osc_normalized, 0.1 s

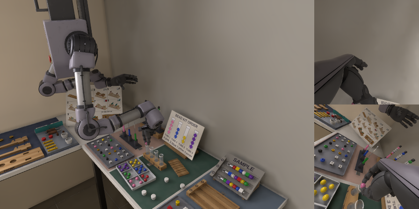R 301 -244 863, 0 0 -100, 7 100 0, 2, tips 14 34 124, 21 59 126, 5 45 63, -12 42 57, -28 39 52. L 344 108 1104, 40 -89 -22, -88 -31 -37, 96, tips 15 12 123, 26 -105 124, 5 -106 125, -16 -106 121, -40 -102 103. Base. Camera -98 -1221 1560, 39 82 -41, 90 -44 -3

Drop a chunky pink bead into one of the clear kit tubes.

[0.000, 0.000, 0.000, 0.000, 0.000, 0.000, 1.00, 0.009, -0.001, 0.000, 0.000, 0.000, 0.000, 0.000, 0.000, 0.000, -0.001, 0.010, -0.008, 0.000, 0.000, 0.000, 0.000, 0.000, 0.000, 0.000, 0.000, 0.000, -1.00, 0.000, 0.000, 0.000, 0.000, 0.000, 0.000, 0.000, 0.000, 0.000, 0.000, 0.000, 0.000, 0.000, 0.000, 0.000, 0.000, 0.000, 0.000]
